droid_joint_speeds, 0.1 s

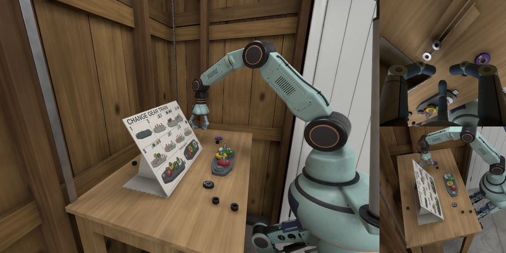R joints 26 28 80 6 62 132, 494 -239 89, 0 1 -100, -95 -33 0, 30, tips 0 -23 132, 20 11 132, -20 11 132. Torso joints 155. Base. Camera 215 718 404, 33 -90 -29, -94 -34 -2

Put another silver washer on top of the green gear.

[-0.02, 0.30, -0.41, 0.00, 0.11, 0.66, 0.79, 0.000, 0.000, 0.000, 0.000, 0.000, 0.000, 0.000, 0.000, 0.000, 0.000, 0.000, 0.000, 0.00]
